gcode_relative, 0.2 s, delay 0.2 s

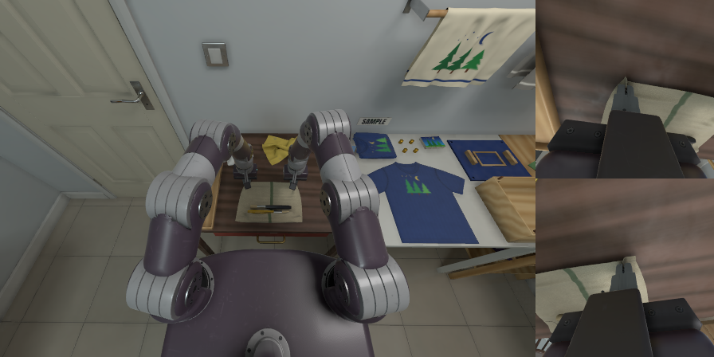R 498 -113 804, 0 -1 -100, -2 -100 1, 2. L 504 92 804, 1 0 -100, -1 -100 0, 2. Base. Head 0 57. Camera 14 0 1616, 54 0 -84, 0 -100 0

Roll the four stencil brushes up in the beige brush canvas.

T1 G91 G1 X10.2 Y-0.3 Z-0.5 A0.0 B0.0 C0.0 S0.0
T2 G91 G1 X11.4 Y-0.1 Z-0.1 A0.0 B0.0 C0.0 S5.4
